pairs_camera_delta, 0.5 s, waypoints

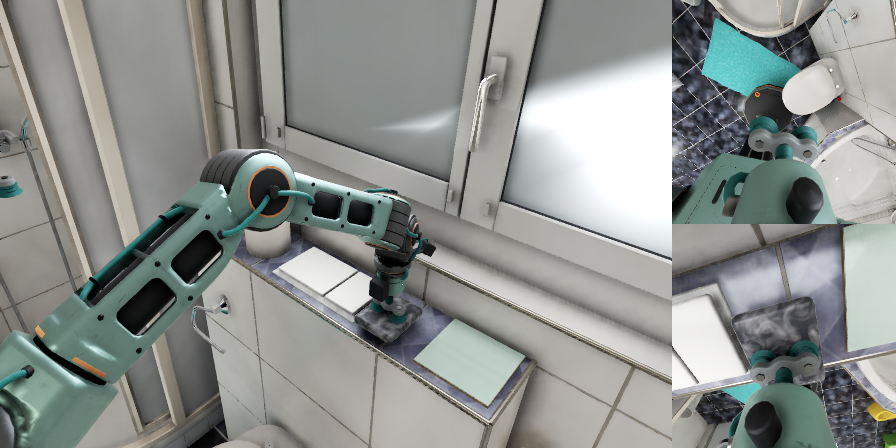R 103 174 919, -1 86 52, 74 35 -58, 0. L -523 -47 713, -1 85 52, 100 -2 4, 40. Camera 668, 1 -85 -52

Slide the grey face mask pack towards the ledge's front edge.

R: position x=-16 y=+8 z=-6 rotation rx=-1.3 ry=-0.6 rz=+1.1 | L: position x=+0 y=+0 z=+0
